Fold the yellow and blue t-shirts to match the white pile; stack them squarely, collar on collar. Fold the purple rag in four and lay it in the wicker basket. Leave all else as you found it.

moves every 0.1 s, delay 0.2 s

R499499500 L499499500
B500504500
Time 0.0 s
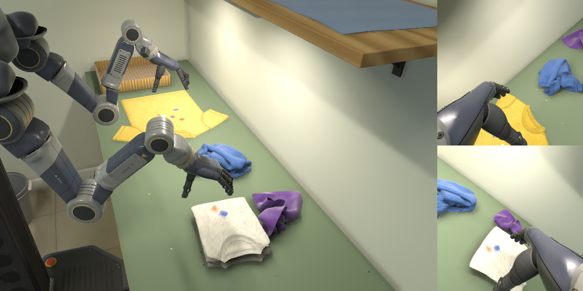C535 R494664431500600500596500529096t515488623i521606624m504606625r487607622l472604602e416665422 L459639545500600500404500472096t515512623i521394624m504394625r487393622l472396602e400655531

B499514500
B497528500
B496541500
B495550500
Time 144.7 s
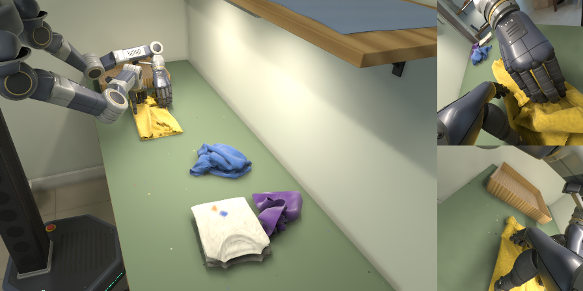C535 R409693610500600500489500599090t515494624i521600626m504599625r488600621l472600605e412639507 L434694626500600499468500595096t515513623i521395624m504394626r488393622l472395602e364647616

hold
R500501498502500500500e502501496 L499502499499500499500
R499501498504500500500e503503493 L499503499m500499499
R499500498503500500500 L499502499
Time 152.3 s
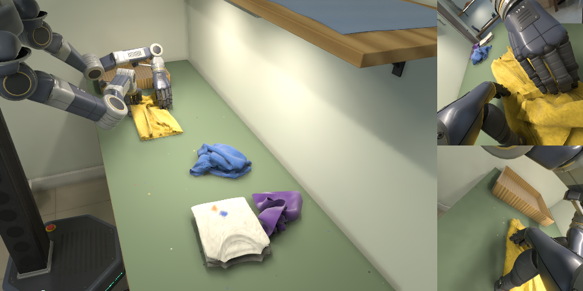C535 R403695607500600502489498599090t515494624i521600626m504599625r488600621l472600605e413642503 L434695626500600498468502595096t515508623i521402626m504394625r488393622l472395602e363648616

R495500496
R495500496
R495500496499500500500
R496500497m501500500 Lt500500499i500500499
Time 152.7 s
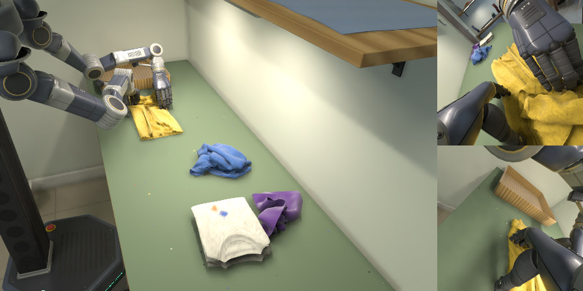C535 R401695606500600501489499599091t515494624i521600626m504599625r488600621l472600605e412643503 L434695626501600498468502595095t516508624i521402626m504394625r488393622l472395602e363648616

R497500498
R498500498 Li500499500
Li500501501
Lt499499501
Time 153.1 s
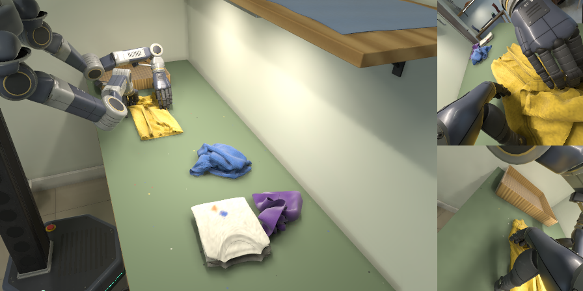C535 R400695606500600500489500599091t515494624i521600626m504600625r488600621l472600605e412643502 L434695626500600498468502595096t516508623i521401626m504394625r488393622l472395602e363648616

hold
Rm500499500
hold
Li500500499
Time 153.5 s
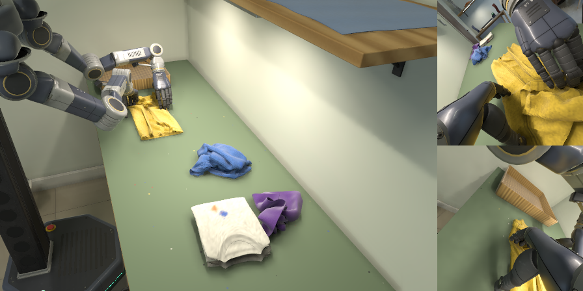C535 R400695605500600500489500599091t515494624i521600626m504600625r488600621l472600605e412643502 L434695626501600498468502595095t516508623i521402626m504394625r488393622l472395602e363648616

Rm501499500 Lt500500499
R499498499 L500499498i500499499
R498495499 L500495499i500500501e500496504
R498490498 L500489499i500503501
R499483498 L500482500501500500500t499502501i500498500
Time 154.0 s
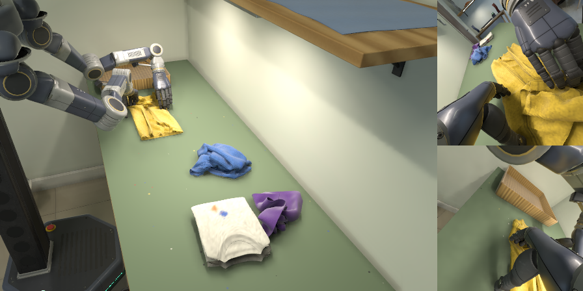C535 R399695605500600500489500599090t515494624i521600626m504599625r488600621l472600605e412643502 L434695626500600498468502595096t516508623i521402625m504394625r488393622l472395602e363647616

R499479499m499500500 L500478500t499504500i500494498
R499477499 L499478502501498500500i500492498
R500476499500502500500 L498478506501497500500t500502500i500495499
R501476499500503500500e507489503 L496478515500496500500i500497499
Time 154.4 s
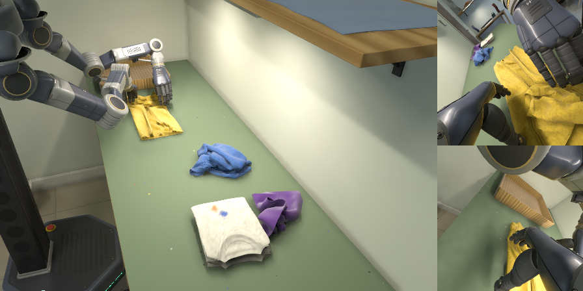C535 R399687605500600500489500599090t515494624i521600626m504599625r488600621l472600605e414641503 L434687626500600499468501595096t515511623i521398625m504394625r488393622l472395602e363646618

R502475500500503500500 L494479524500494500500
R503474500500504500500 L492480531500494500500
R504474500500504500500 L491481534500495500500
R504479500 L492484530500496500500
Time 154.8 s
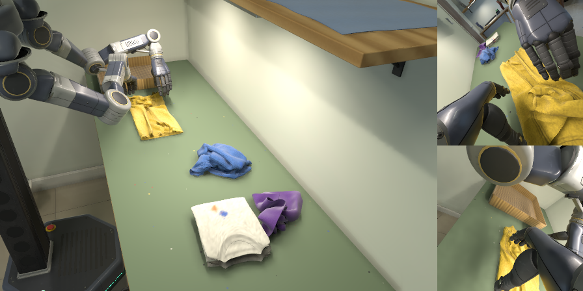C535 R400676606500600500493500600090t515494624i521600626m504599625r488600621l472600605e417636504 L433678635500600500461500592096t515512623i521397625m504394625r488393622l472395602e363641622

R502485500500501500500 L494489521500497500500
L496494510501498500500
R500498499
hold
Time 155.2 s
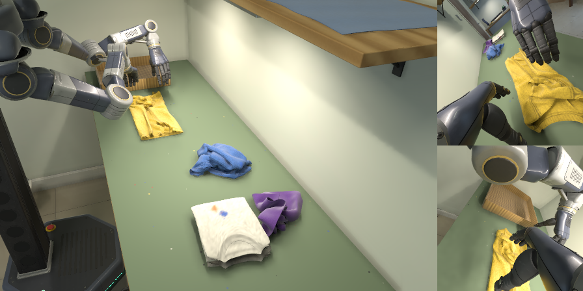C535 R402668606500600500497500600090t515494624i521600626m504599625r488600621l472600605e418634505 L430672647501600499455501590096t515512623i521398625m504394625r488393622l472395602e363635626

R499499498
hold
hold
hold
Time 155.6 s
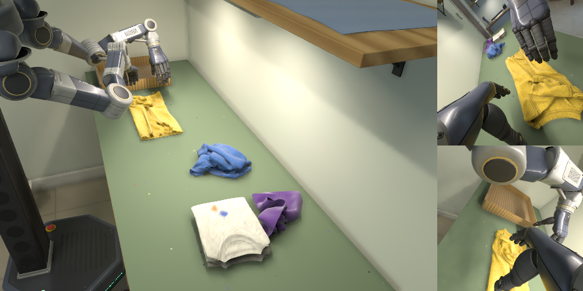C535 R402668606500600500497500600090t515494624i521600626m504599625r488600621l472600605e418634505 L430672647500600500455500589096t515512623i521398625m504394625r488393622l472395602e363635626

L500499497 B500502500
L501499494 B500504500
L502499493 B499506500
L502499492 B499508500
L503499489 B499511500
